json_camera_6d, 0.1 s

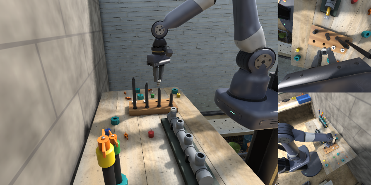R 94 -67 757, 3 92 40, -77 28 -58, 22. Base. Camera 401, -4 -92 -39
{"arm": {"position": [0.094, -0.067, 0.757], "rotation": [0.641, 0.288, -0.712, -0.767, 0.275, -0.579], "gripper": 0.022}, "base": [0.000, 0.000, 0.000]}

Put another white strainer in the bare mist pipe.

{"arm": {"position": [0.102, -0.070, 0.700], "rotation": [0.641, 0.285, -0.712, -0.767, 0.277, -0.579], "gripper": 0.016}, "base": [0.000, 0.000, 0.000]}
